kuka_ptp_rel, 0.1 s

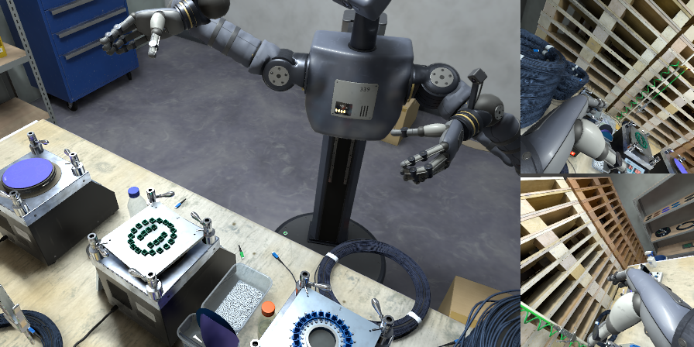R joints 7 114 32 116 56 -95 147, 462 -492 628, 92 -19 -34, -20 -98 2, 96, tips 15 -12 123, 21 106 124, 4 106 125, -13 107 122, -28 104 102. L joints 58 53 -26 129 -111 57 -77, 491 97 479, 14 -95 -26, -99 -15 -1, 96, tips 15 12 123, 21 -106 124, 4 -106 125, -13 -107 122, -28 -104 102. Torso joints 668. Camera 1244 -49 1024, -74 -15 -66, -21 98 1

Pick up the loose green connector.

L: SET_index({index_x -1.0, index_y 0.0, index_z 0.0})
L: SET_middle({middle_x 0.0, middle_y 8.0, middle_z 0.0})
L: SET_ring({ring_x 0.0, ring_y 3.0, ring_z 1.0})
